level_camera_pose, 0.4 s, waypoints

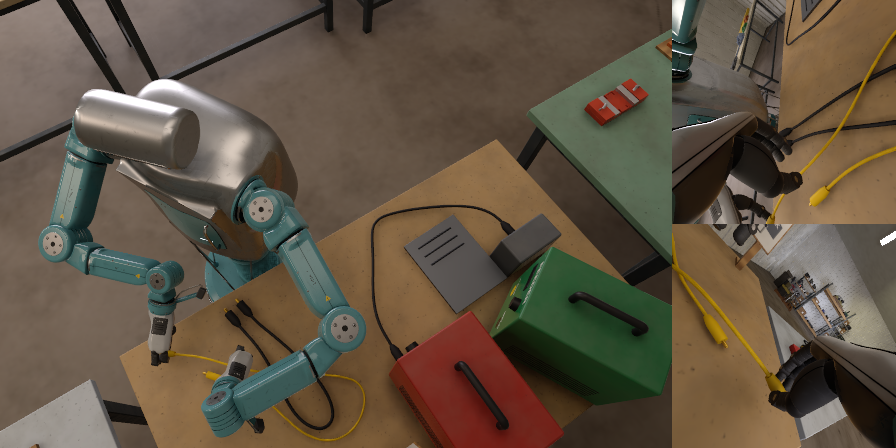R -452 1271 221, -19 95 -23, -8 -25 -97, 12, tips 15 34 123, 21 62 125, 4 60 125. L -255 1201 162, -34 94 3, -26 -7 -96, 28, tips 15 -26 124, 21 -69 126, 4 -69 125. Base. Camera 1334, -1 91 41, 100 1 0
R387818305481595477492475403012t500500500i500500500m500500500 L436800291466594503474493404028t500500500i500500500m500500500 B500500500

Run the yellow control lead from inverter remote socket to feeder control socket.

R387818305481595477492475403000t501512497i500492497m500495498 L419813291469594513468503405028
